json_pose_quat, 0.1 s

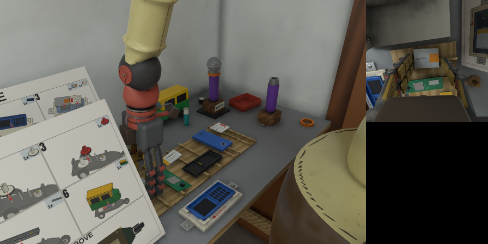R 444 239 35, 2 7 -100, 100 9 3, 68. Camera -45 452 492, 72 -49 -49, -58 -82 -3
{"arm": {"position": [0.444, 0.239, 0.035], "rotation": [0.015, -0.675, -0.737, -0.034], "gripper": 0.068}}

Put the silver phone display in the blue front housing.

{"arm": {"rotation": [0.015, -0.675, -0.737, -0.033], "gripper": 0.055}}
